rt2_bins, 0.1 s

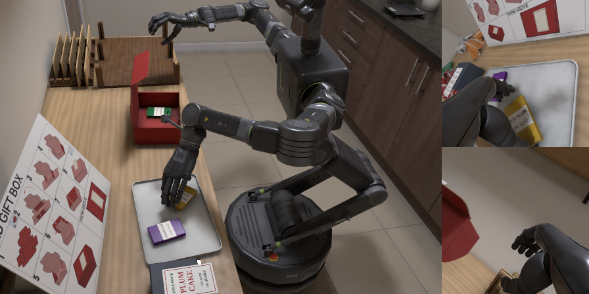R 547 -286 217, 70 30 -64, 59 25 77, 50, tips 15 14 124, 21 79 125, 4 80 126, -13 80 121, -28 82 109. L 513 358 37, -7 6 -100, -62 -79 0, 96, tips 15 12 123, 21 -104 125, 4 -106 125, -13 -107 121, -28 -105 102. Base. Camera 559 1152 853, -16 -76 -63, -99 14 7

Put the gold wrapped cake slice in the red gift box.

0 128 128 128 128 128 128 121 128 128 128 128 128 128 128 128 128 128 128 128 128 128 128 128 128 125 128 128 128 0 128 128 128 128 128 128 128 128 128 128 128 128 128 128 128 128 128 128
